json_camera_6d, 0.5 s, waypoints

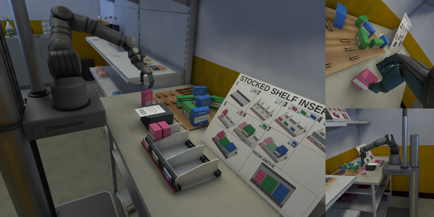R -82 -120 1088, -3 90 44, 71 33 -62, 44, tips 13 11 104, 18 68 105, 4 68 105. Base. Camera 495, 3 -90 -44
{"arm": {"position": [-0.082, -0.120, 1.088], "rotation": [0.699, -0.299, 0.649, 0.714, 0.327, -0.619], "gripper": 0.044, "thumb": [0.013, 0.011, 0.104], "index": [0.018, 0.068, 0.105], "middle": [0.004, 0.068, 0.105]}, "base": [0.000, 0.000, 0.000]}

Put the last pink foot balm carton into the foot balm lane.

{"arm": {"position": [-0.081, -0.095, 1.097], "rotation": [0.700, -0.299, 0.649, 0.714, 0.326, -0.620], "gripper": 0.044, "thumb": [0.013, 0.011, 0.104], "index": [0.018, 0.068, 0.105], "middle": [0.004, 0.068, 0.105]}, "base": [0.000, 0.000, 0.000]}
